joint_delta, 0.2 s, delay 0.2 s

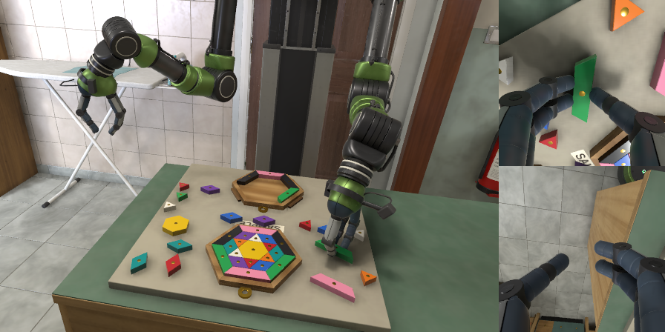R joints 32 1 122 -27 -91 -144, 395 -478 979, 0 0 -100, -23 97 0, 27, tips 0 -23 145, 12 22 147, -12 22 147. L joints -8 14 86 16 -63 155, 610 122 871, 0 0 -100, 86 -50 0, 15, tips 0 17 145, 12 -16 147, -12 -16 147. Torso joints 684. Base. Camera 1164 6 1307, -89 -11 -45, -15 99 5

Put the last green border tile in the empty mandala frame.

Rt500501500i500500500m500501500 L477478568506459506485t500494498i500505498m500506498 B500500500
